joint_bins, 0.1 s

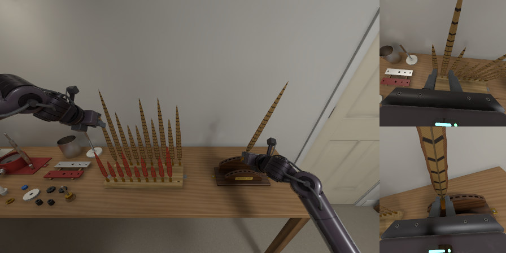R joints 13 33 -2 107 -37 -44 -113, 647 -270 182, 86 11 -49, 0 -97 -23, 11. L joints 133 64 -123 92 -56 -2 118, 654 387 345, 71 0 -71, 0 -100 0, 28. Torso joints 697. Base. Head 0 31. Camera 145 1 651, 85 0 -52, 0 -100 0

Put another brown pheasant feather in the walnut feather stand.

130 131 136 119 121 138 128 17 126 127 127 123 131 130 125 67 128 128 128 128 128 128
